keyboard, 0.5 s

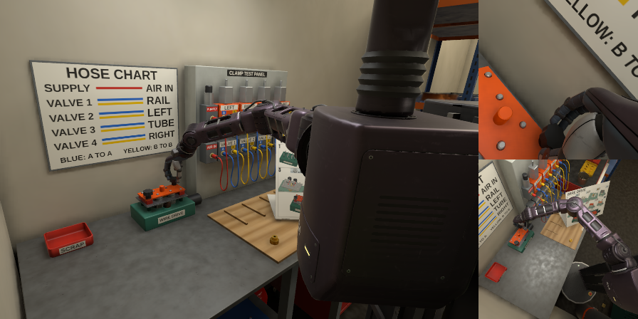R -225 374 923, 0 100 0, -79 0 61, 30, tips 13 18 105, 20 60 105, 5 60 105, -8 34 49, -18 33 44. Base. Camera 497, 1 30 95, 100 -4 0

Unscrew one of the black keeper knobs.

> e56 z7 thumb -1 -1 0 index 0 2 0 middle 0 1 0 ring 0 0 4 little 0 1 4
